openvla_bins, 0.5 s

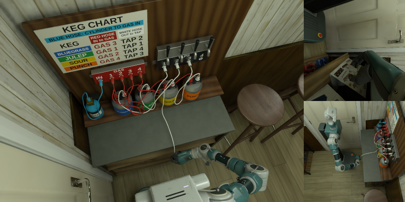R 155 357 1359, -51 -7 86, -71 59 -37, 29, tips 15 25 124, 24 68 125, 6 68 125, -10 40 66, -21 39 59. Base. Camera 2057, 0 -42 -91

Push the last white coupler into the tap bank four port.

126 129 128 128 128 128 38 128 135 128 128 121 128 128 121 128 128 128 128 128 128 128 128 128 128
